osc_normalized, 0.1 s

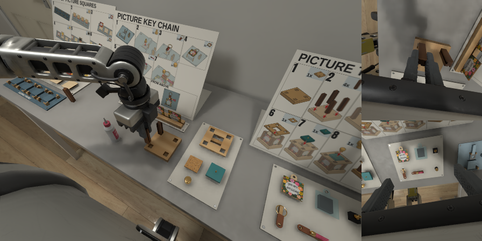R 379 -270 265, 0 0 -100, 0 -100 0, 110. L 318 243 83, 0 0 -100, 100 -7 0, 13. Base. Head 25 50. Camera 110 32 462, 58 27 -77, 42 -91 0

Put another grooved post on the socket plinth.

[0.000, 0.000, 0.000, 0.000, 0.000, 0.000, -1.00, -0.008, -0.007, -0.028, -0.007, -0.008, -0.012, 0.85, 0.000, 0.000, 0.000, 0.000, 0.000]
